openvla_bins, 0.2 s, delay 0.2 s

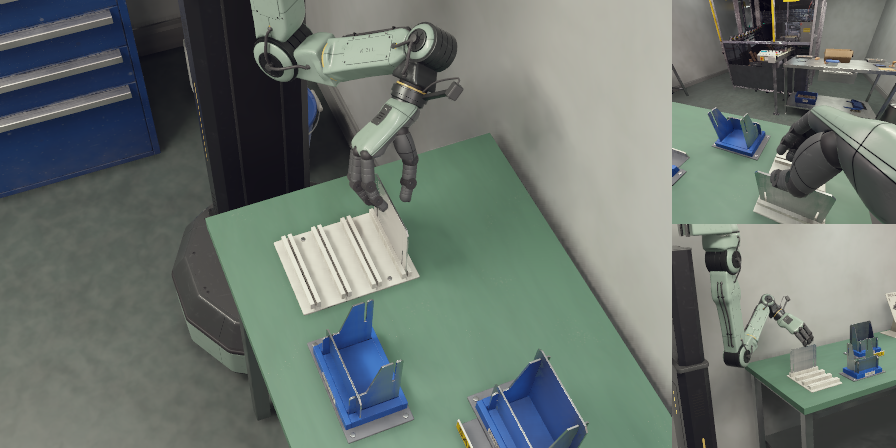R 97 -47 1574, 20 91 37, -93 29 -23, 26, tips 19 34 149, 27 79 150, 5 79 150, -17 79 145. Camera 1442, 1 -58 -82

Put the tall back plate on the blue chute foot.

129 126 130 128 128 128 58 128 128 128 128 128 128 128 128 128 128 128 128
